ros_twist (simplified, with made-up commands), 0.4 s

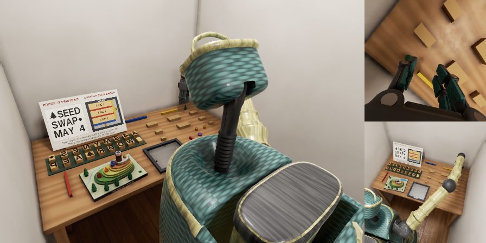R 930 -550 109, -1 1 -100, -49 87 2, 49. Base. Camera -219 348 740, 69 -54 -49, -59 -80 5

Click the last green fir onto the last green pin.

twist: {linear: {x: 0.082, y: -0.113, z: -0.054}, angular: {x: 0.00, y: 0.00, z: 0.00}}
gripper: {position: 0.049}
cmd_vel: {linear: {x: 0.000, y: 0.000}, angular: {z: 0.000}}
